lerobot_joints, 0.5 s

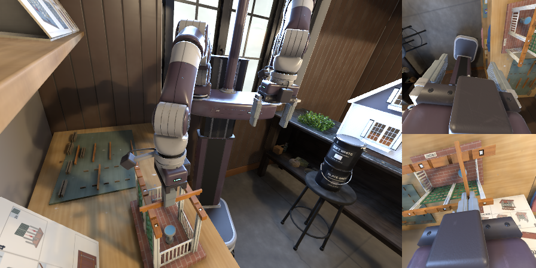R joints 13 54 12 65 0 51 -123, 565 -305 1079, -1 0 -100, 94 34 0, 5. L joints -28 18 11 95 0 55 28, 414 0 1243, 0 0 -100, 0 -100 0, 94. Torso joints 897. Base. Camera 900 -308 1448, -87 17 -46, 14 98 11
{"right_j1.pos": 12.9, "right_j2.pos": 53.5, "right_j3.pos": 11.6, "right_j4.pos": 64.5, "right_j5.pos": -0.1, "right_j6.pos": 50.5, "right_j7.pos": -122.7, "right_grip.pos": 6, "left_j1.pos": -28.1, "left_j2.pos": 17.8, "left_j3.pos": 11.3, "left_j4.pos": 95.4, "left_j5.pos": -0.1, "left_j6.pos": 55.4, "left_j7.pos": 28.1, "left_grip.pos": 100, "t1.pos": 896.8, "forward.pos": 0.0, "left.pos": 0.0, "turn_left.pos": 0.0}

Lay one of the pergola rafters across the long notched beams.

{"right_j1.pos": 12.9, "right_j2.pos": 54.2, "right_j3.pos": 12.6, "right_j4.pos": 64.9, "right_j5.pos": 0.4, "right_j6.pos": 48.0, "right_j7.pos": -123.1, "right_grip.pos": 22, "left_j1.pos": -28.1, "left_j2.pos": 17.8, "left_j3.pos": 11.4, "left_j4.pos": 95.5, "left_j5.pos": -0.1, "left_j6.pos": 55.4, "left_j7.pos": 28.1, "left_grip.pos": 100, "t1.pos": 896.9, "forward.pos": 0.2, "left.pos": 0.1, "turn_left.pos": 0.0}
